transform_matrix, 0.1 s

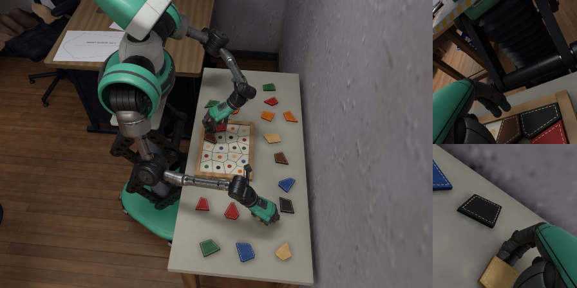R 493 -390 15, 0 -1 -100, 99 -13 0, 44, tips 15 16 124, 24 75 126, 6 75 126, -10 40 66, -21 39 59. L 278 -6 75, -7 -2 -100, 95 31 -8, 58, tips 15 -10 124, 24 -83 125, 6 -83 125, -10 -41 62, -21 -39 57. Base. Camera 372 -967 1196, -6 60 -79, 100 10 0
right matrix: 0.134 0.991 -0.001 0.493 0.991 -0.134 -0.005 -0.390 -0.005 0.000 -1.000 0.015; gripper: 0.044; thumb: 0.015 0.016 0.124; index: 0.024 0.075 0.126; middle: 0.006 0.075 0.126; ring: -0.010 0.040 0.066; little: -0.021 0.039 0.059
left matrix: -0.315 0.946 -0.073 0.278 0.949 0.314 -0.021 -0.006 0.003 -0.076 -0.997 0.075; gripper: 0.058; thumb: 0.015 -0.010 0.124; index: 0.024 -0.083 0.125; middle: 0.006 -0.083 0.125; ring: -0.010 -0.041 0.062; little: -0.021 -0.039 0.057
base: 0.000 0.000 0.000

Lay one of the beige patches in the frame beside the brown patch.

right matrix: 0.134 0.991 -0.005 0.493 0.991 -0.134 -0.004 -0.390 -0.005 -0.004 -1.000 0.016; gripper: 0.028; thumb: 0.016 0.024 0.123; index: 0.024 0.072 0.125; middle: 0.006 0.073 0.125; ring: -0.010 0.040 0.063; little: -0.021 0.039 0.057
left matrix: -0.571 0.819 -0.055 0.315 0.821 0.570 -0.034 0.028 0.004 -0.064 -0.998 0.082; gripper: 0.059; thumb: 0.014 -0.010 0.124; middle: 0.006 -0.084 0.125; ring: -0.010 -0.041 0.063; little: -0.021 -0.039 0.059
